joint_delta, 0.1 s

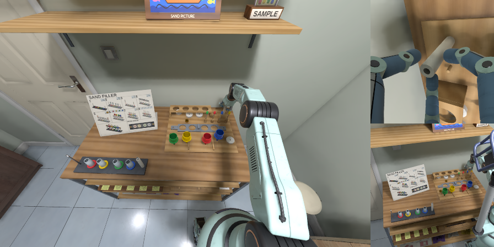R joints 8 69 42 1 41 -150, 786 -115 101, 41 -6 -91, -71 61 -35, 34, tips 0 -25 146, 22 13 147, -22 12 147. Torso joints 320. Base. Head 0 50. Camera 45 210 768, 64 0 -76, 0 -100 0

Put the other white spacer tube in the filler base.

R500500500500500500476t500512500i489494500m511494500 E499500
